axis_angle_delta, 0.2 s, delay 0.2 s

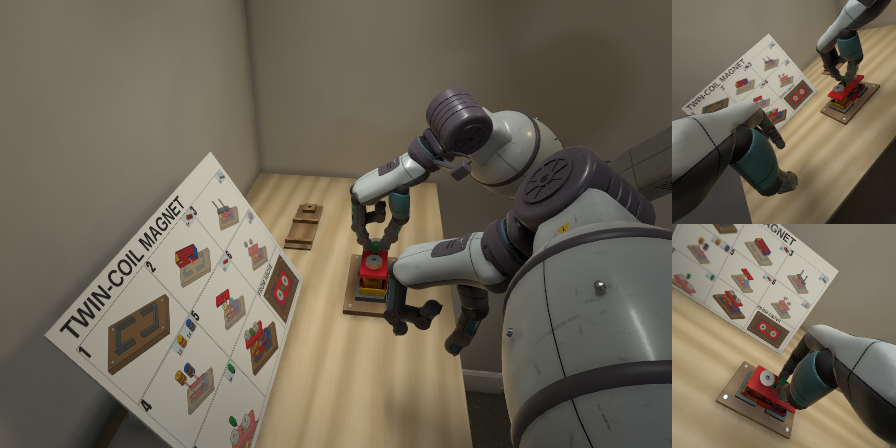R 631 -189 106, 0 1 -100, 99 16 0, 1, tips 21 43 153, 24 73 155, 9 56 78. L 520 59 154, 1 0 -100, -98 18 -1, 29, tips 22 -24 154, 22 -92 155, 9 -54 92. Base. Camera 523 478 570, 22 -81 -54, -96 -27 0

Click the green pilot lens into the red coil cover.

right position: 0.0 0.0 -0.3; rotation: -0.67 -0.75 0.02 0.5; gripper: 0.0; thumb: 0.1 1.1 -0.3; index: 0.2 -1.1 -0.3; middle: 0.0 0.0 0.0
left position: 0.0 0.0 0.0; gripper: 2.9; thumb: 0.0 0.0 0.0; index: 0.0 0.0 0.0; middle: 0.0 -0.1 0.0
base: 0.0 0.0 0.0
